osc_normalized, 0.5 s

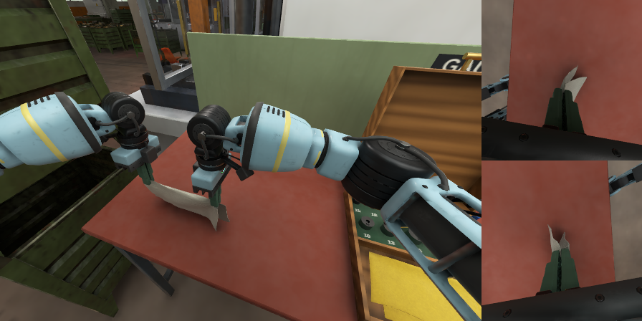R 457 66 130, -11 3 -99, -94 33 11, 2. L 533 272 129, -11 3 -99, 94 -31 -11, 3. Base. Head 0 41. Camera 176 0 516, 75 0 -66, 0 -100 0

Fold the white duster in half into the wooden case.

[-0.043, 0.019, 0.252, 0.039, 0.083, -0.002, 0.97, -0.047, 0.018, 0.250, 0.023, 0.080, 0.002, 0.91, 0.000, 0.000, 0.000, 0.000, 0.000]
